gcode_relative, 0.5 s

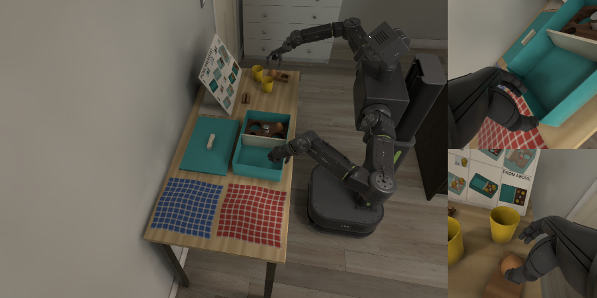R 545 -422 88, 13 39 -91, 95 -32 0, 55, tips 12 6 105, 20 73 106, 5 73 105, -9 34 55, -18 32 50. L 442 340 146, 0 0 -100, -99 14 0, 44, tips 13 -11 105, 20 -68 105, 6 -68 105, -9 -34 55, -18 -33 49. Base. Camera 436 1162 1229, 19 -61 -77, -98 -20 -7

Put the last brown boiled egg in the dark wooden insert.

T1 G91 G1 X0.2 Y1.0 Z-39.1 A0.0 B0.0 C0.0 S43.5
T1 M100 (thumb) 0.3 5.7 0.0
T1 M100 (index) 0.0 -6.0 0.0
T1 M100 (middle) 0.0 -7.7 0.0
T2 G91 G1 X0.0 Y0.0 Z0.0 A0.0 B0.0 C0.0 S44.1
